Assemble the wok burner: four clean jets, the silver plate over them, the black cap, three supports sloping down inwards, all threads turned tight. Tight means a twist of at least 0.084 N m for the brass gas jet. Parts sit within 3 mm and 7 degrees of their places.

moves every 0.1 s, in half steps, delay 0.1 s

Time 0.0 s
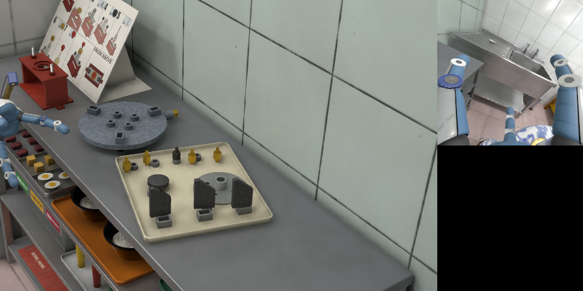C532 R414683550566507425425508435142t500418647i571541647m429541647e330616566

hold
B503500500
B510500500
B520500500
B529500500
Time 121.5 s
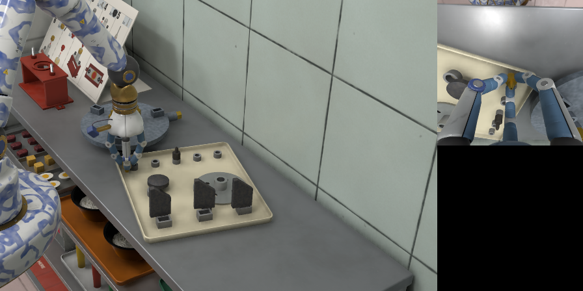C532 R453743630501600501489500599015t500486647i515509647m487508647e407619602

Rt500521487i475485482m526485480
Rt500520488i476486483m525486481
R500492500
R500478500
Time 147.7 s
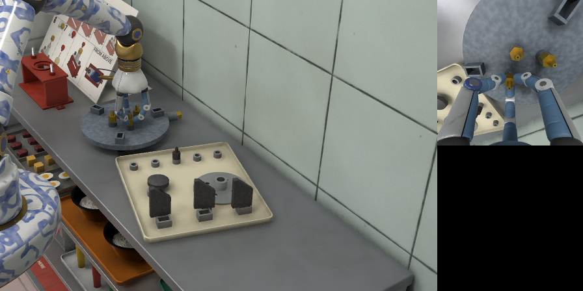C532 R451735670500600500565500576013t500484646i512507646m489506646e401634620

R501500501500612500500t500521489i475485482
R501500501500612500500
R503500503501614499500e472520517
R503500503500614497500
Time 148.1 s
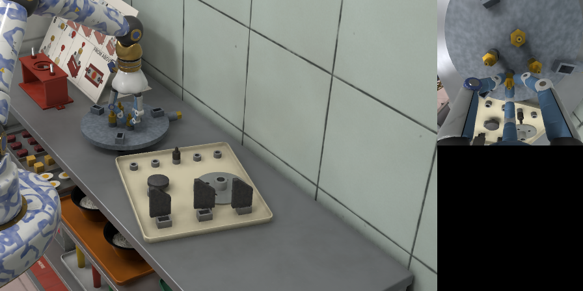C532 R451735670500600500600500494012t500484646i512507646m489505646e394638624

R503500503500614497500
R504500504501614499500
R504500504501614499500e478526517
R506500506501614499500m526488482
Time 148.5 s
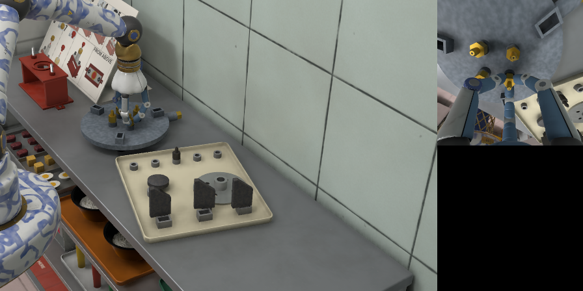C532 R451735670500600500562500422012t500484646i511508646m488506646e389642627

R506500506500614497500
R507500504500614497500
R509500503501614499500e483528514
R509500503501614499500t500519489m524482481e485530516
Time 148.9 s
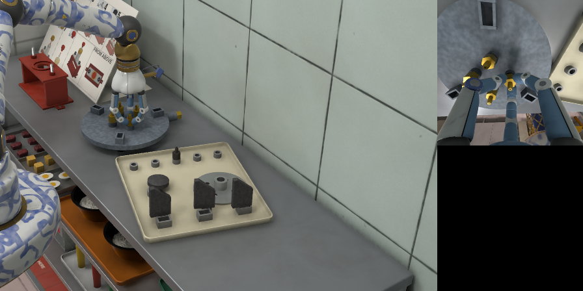C532 R450735671500600500485500401013t500486646i515505646m492512646e384647630

R511498500500616500500i471488482m520479482e487528513
R504500499500476500500t500518490i468492481m515476483e503494497
R497500500i470495482m516472482
hold
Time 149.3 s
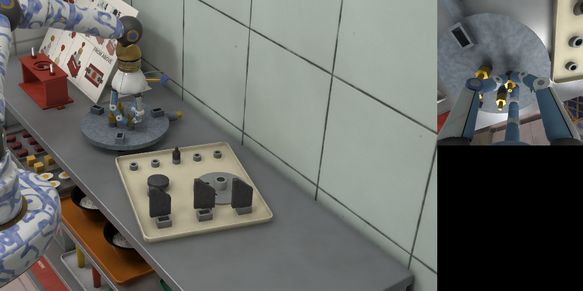C532 R451735670500600501471501404012t500486645i513502645m492514646e383649631

Ri472496484m519473481
Ri472497484m518472481
R500500500500500500500 B500500500
Ri471498483m518470480
hold
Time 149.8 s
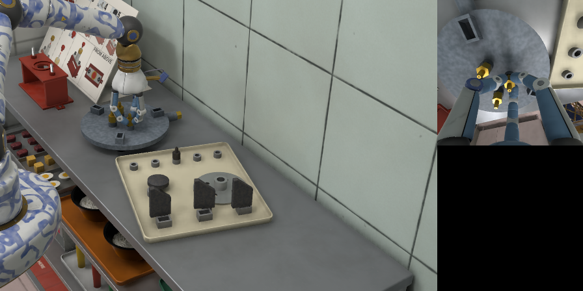C532 R451735670500600501473501404012t500486646i512502646m491513646e384648630

Ri471500483m517469479
R500500500500500500500
Rt501518489i471501483m518468479
hold
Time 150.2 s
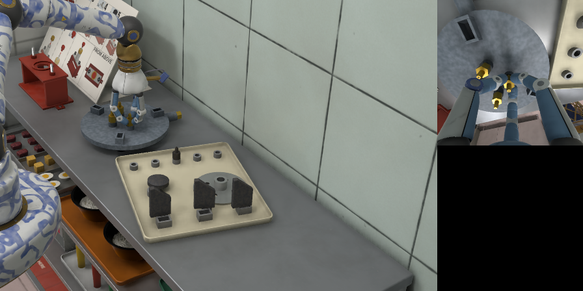C532 R451735670500600500473501404011t500486646i510503646m489512646e384648630

Rt501518489i473500484
Rt501517491i476497486m521473480
Rt500508496i489500495m511488493
Rt500499500i500501500m500500501
Ri501501500m499500500
Rt500498500i501501500m498500500
Ri501501499m498500499
Rt500496500i502502500m496500500
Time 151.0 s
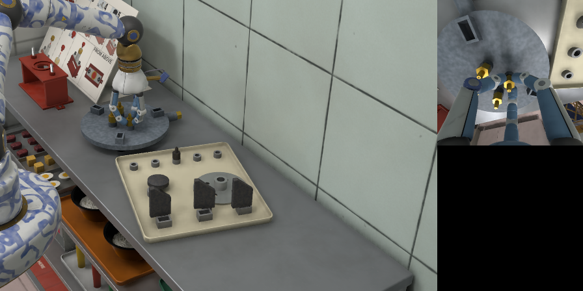C532 R451735670500600501473501404017t500483646i513505646m486514647e384648630

Rt500494500i506506500m495499500
Ri507507500m495498500
Rt500499501i504505501m498498500
Ri502502501
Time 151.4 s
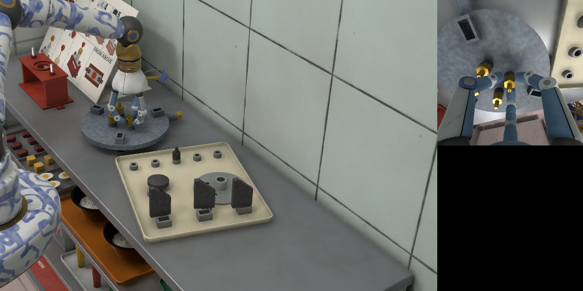C532 R451735670500600501473501404027t500478646i518510646m482512647e384648630

R497500500500496500500m500499500
R494498503500492500500
R494496503500480500500
R497492503500468500500t500499500
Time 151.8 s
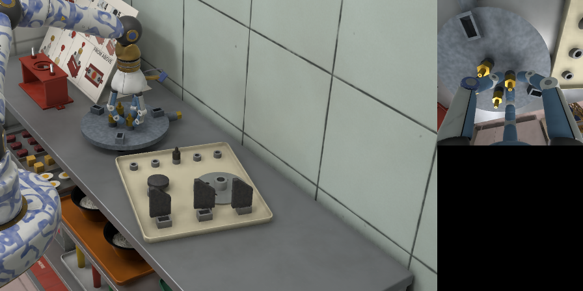C532 R450735671500600500480500402027t500479647i519511647m481511647e384647630

R499490501500446500500
R500492500500420500500
R501496499500406500500e515480490
R500498500501404501500
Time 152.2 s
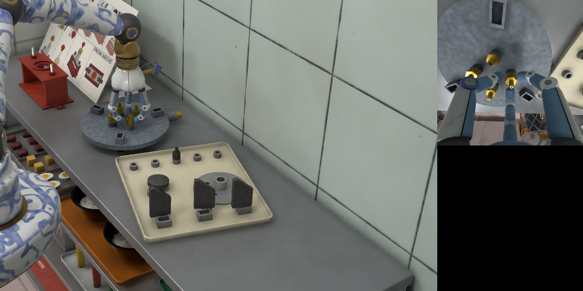C532 R450733671500600500532500405028t500478647i519511647m481511647e386643628

R500500500501406501500
R499500499500406500500
R499498499500406500500e514486488
R500498500500406500500
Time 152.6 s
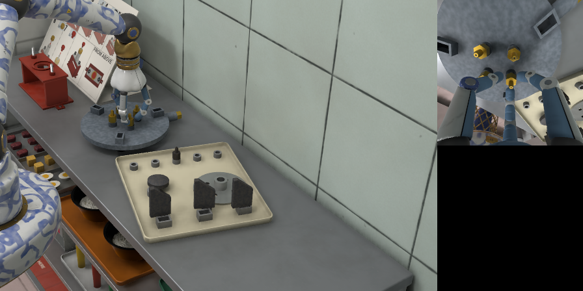C532 R450733671500600500585500448028t500478647i519511647m481511647e390639625

R500500500500404500500
R500502500500404500500t500502500i498499500m501499500
R499504499501420501500t500506500i495497500m505497500
R500508500501442501500
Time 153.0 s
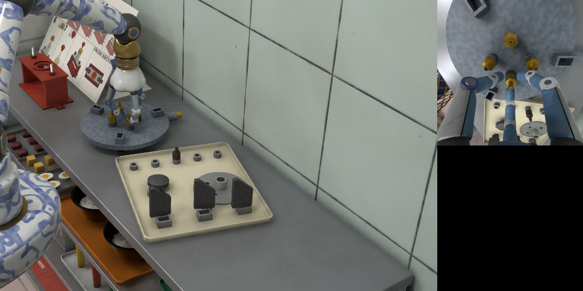C532 R450733671501600500600499505026t500479647i518511647m482511647e393637623

R500508500500464500500t500506500i495497500m505497500
R499506501500480500500t500506500i495497500m500500499
Rt500502499i497498498m505499498
R500502500500498500500t500509494i487493492m516492491
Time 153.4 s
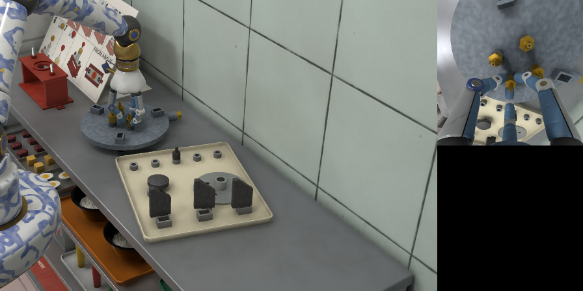C532 R450735671500600501596500529017t500486647i514508648m482509647e396636622

Rt500516490i479488485m526486484
Rt500519489i475487483m529485481
Rt500513494i482491490m522490488
R501500501500520500500i483492490e490506507
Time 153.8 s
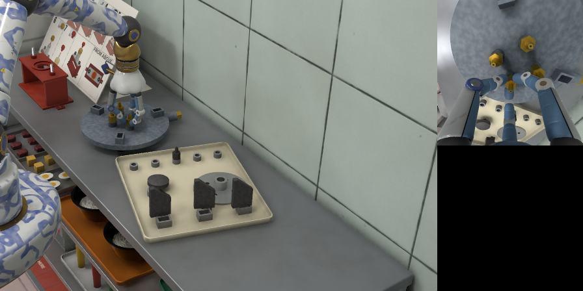C532 R450735671500600500596500529014t500487645i512506646m484507646e396636622

R501500501500548500500
R500500500500576500500t500515492i480492488m523489487
R501500501500596500500t500516491i476492486m525486484
R501500501500606500500i474494484m524483483
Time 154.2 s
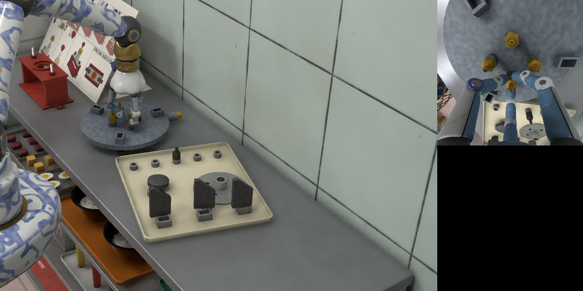C532 R450735671500600500598500480013t500488645i515502646m488511646e392638624

R503500500500610500500t500511494i477500489m517483488e473524516
R503498500499610499500t500513492i473502487m516479486
R503498500499610499500t500515491i470503485m516475484
R500500500500496500500t500517490i467504483m514471482
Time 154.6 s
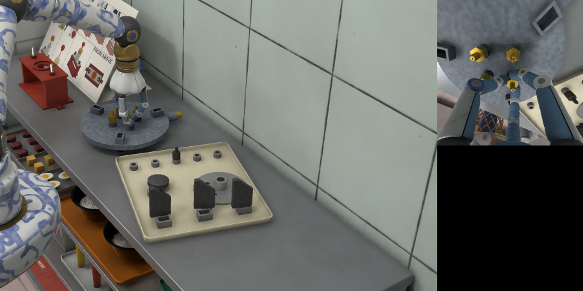C532 R450735671500600500554500416013t500488645i514496644m495516644e387643628

Rt501517490i471508486m512468484
Rt501517490i472510487m512466483
Rt501517490i472511487m512466482
Rt501517490m512465482
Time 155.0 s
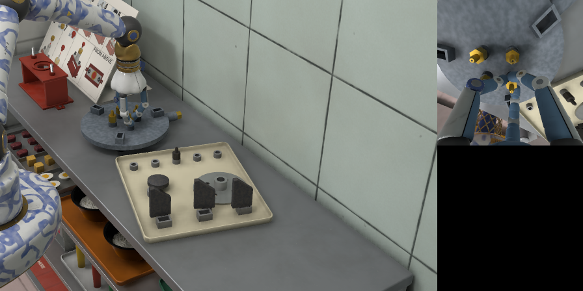C532 R450735671500600500571500429012t500488645i512497644m493516645e389642627

Rt501517490
R497498494500518500500t501518490
R497498494500546500500t501518489m512465481e487512507
R497500494500570500500t502518489
R497498494500584500500t502518489
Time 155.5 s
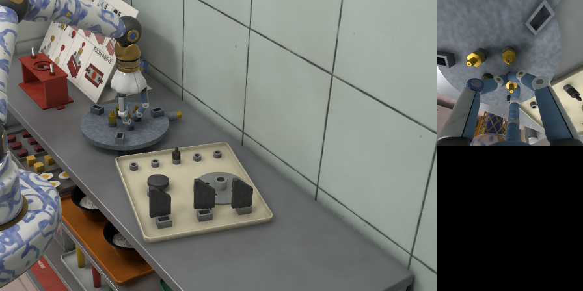C532 R450735671500600500553500415012t500489645i512497644m493516645e387644628

R497498494499592501500t502517490
R499498499500492500500t502517490m509464483
Ri477499486m514475485
hold
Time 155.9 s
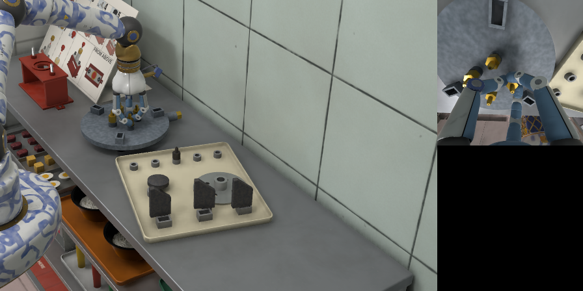C532 R450736671500600501533500406011t500490644i511495643m496518644e387644628

hold
hold
R500498497500526500500
R500498497500556500500e486516509
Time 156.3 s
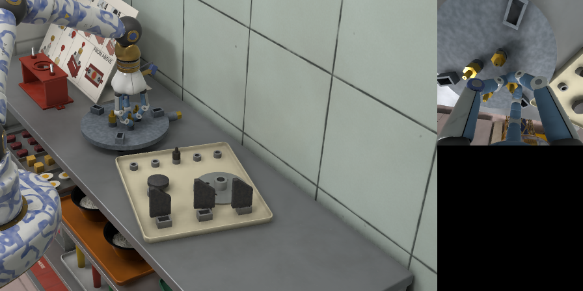C532 R450736671500600500533500406011t500490644i511494643m497518644e387645628

R500498497500576500500
R500496497500584500500t500515492i479501489m510476488
R500496497500588500500t500517490i477500487m510475487
R503496497499588499500
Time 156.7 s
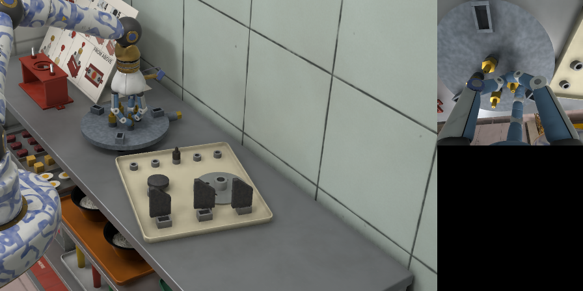C532 R450736672500600501479501402013t500490644i510492642m505519641e384648630

R500498497500478500500
Rm503474490
hold
Rt500518490m507474489
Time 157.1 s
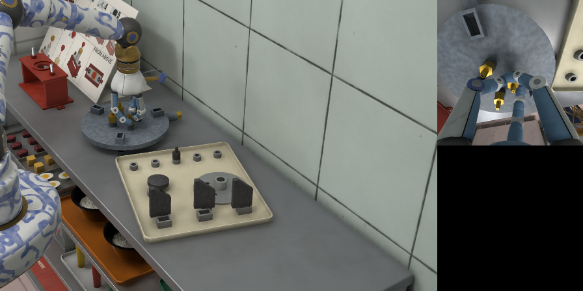C532 R450736672500600502480502402013t500490644i510492641m506518640e385647630

hold
R499498499500504500500
R499498499499518499500e493510504
R500498497497526500500
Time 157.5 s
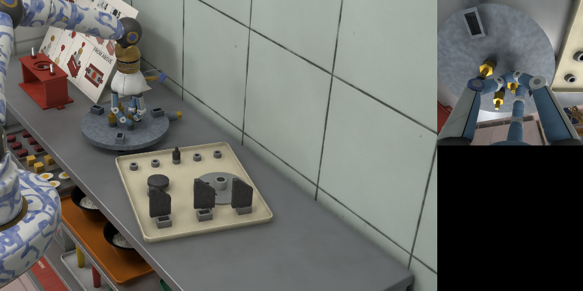C532 R450736672500600502478502403013t500490645i510492642m506518641e384648630

R500498497499518501500
R500498497
hold
hold
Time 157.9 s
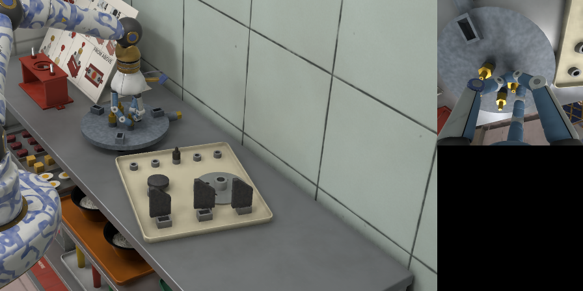C532 R450736672499600502468501405014t500490645i510491642m508519640e384648630

R500496497i478500488m506476489
Rt500509495i486504494m499480495
Rt500497500i500512502m486488503
Rt500489502i509517505m476493506
Rt500489502i510519505m474494506
Rt500491501i510520505m474494505
Rt500499500i503509502m482495503
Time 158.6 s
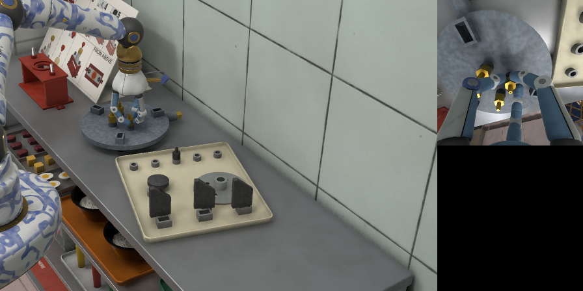C532 R451736671499600501468501405020t500481646i516504645m493517644e384648630

R499500501500492500500t500497501i502506501m492498501
R499500501500480500500t500497501i500501500m500499500
R500498500500466500500t500496501i500499500m503500500
R500494500500456500500
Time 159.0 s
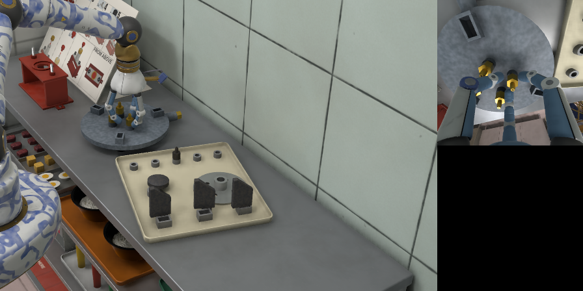C532 R450735671499600501477501403033t500477647i521513647m477511647e385647629

R500490500500450500500t500499500m502500500
R500488500500450500500i501500500m500501500e503488494
R500478500501464499500t500494500i505503500m495503500
R501466499
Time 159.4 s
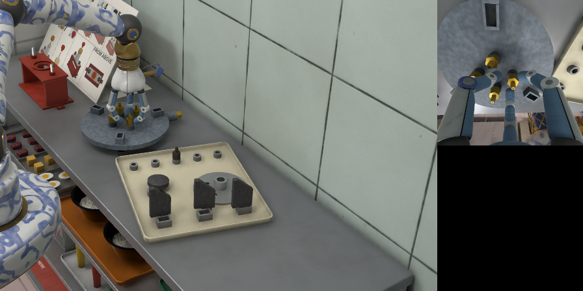C532 R450733671499600501512501401033t500476647i521512647m479512647e385644628

R518456481500492497500
R542454460500488494500
R568468435503480491500
R588486415503472489500e534470477
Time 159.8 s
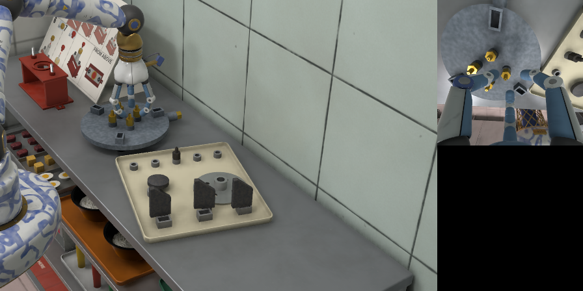C532 R456724666503600502521501402043t500470647i525515647m474514647e388638624

R598500405501468484500e542476480
R600508402500466483500e549478478
R600514402500466483500e558482478
R599518404500466483500
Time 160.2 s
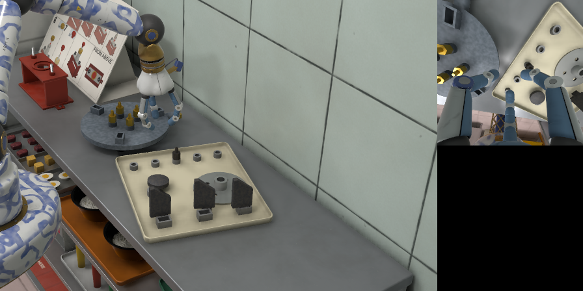C532 R474725649511599505541500409044t500470647i525515647m474515647e396634620

R598522405497466483500
R598526405497468483500
R593528409497468483500
R586528417497468483500e572500466
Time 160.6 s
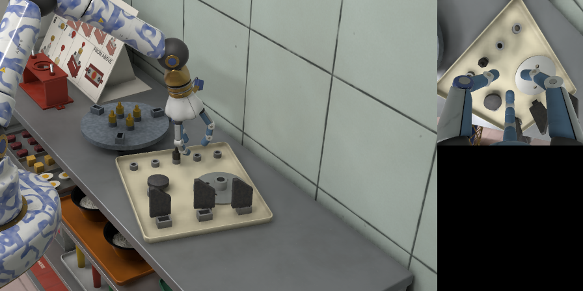C532 R498730626522597508563492423044t500470647i525515647m474515647e415631613

R565524435497474486500e555504472
R543520458497482489500
R521512478
R507504493500498497500
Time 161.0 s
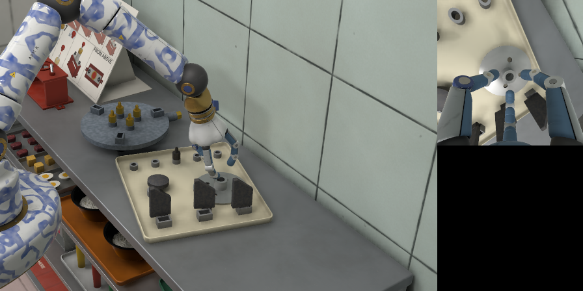C532 R511735614529595510574484435044t500470647i525515647m474515647e424632608

hold
R500498500
hold
R499508501
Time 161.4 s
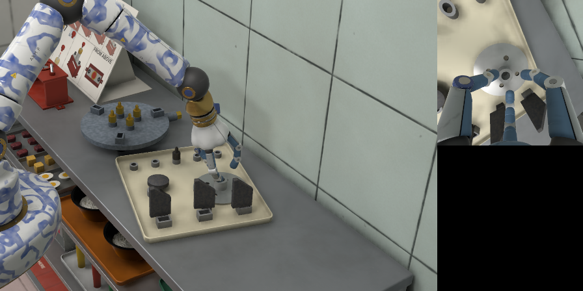C532 R512735614530595510574484435044t500470647i525515647m474515647e424632608

R497522503500502500500
R497532500
R499536499t500502500i498499500m502499500
R500530500500502500500t500506500i495497500m505497500
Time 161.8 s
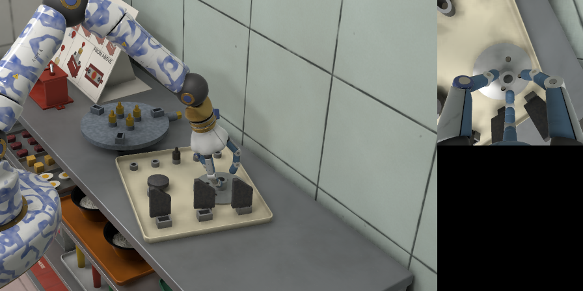C532 R511741614530595510574484434043t500470647i525515647m475514647e426634609

R500522500
R500514500t500506500i495497500m505497500
Rt500506500i495497500m505497500
Rt500506499i494496499m505497499
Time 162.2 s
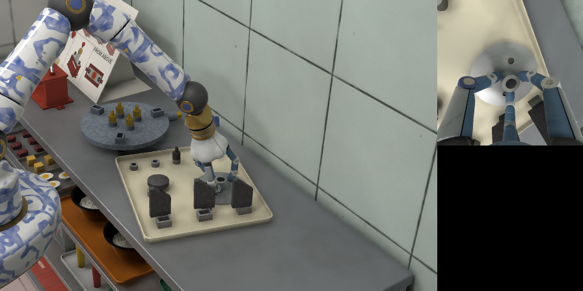C532 R511745614530595510573484434031t500476647i521512647m480511647e428636609

Rt500501499i499499499m505497499
Rt500507497i491494496m508496496
Rt500516493i481488489m518490490
Rt500521490i476486485m522487486
Rt500517492i480488488m518489489
Rm518489490
R499486499t500516493i481487489
R497470500
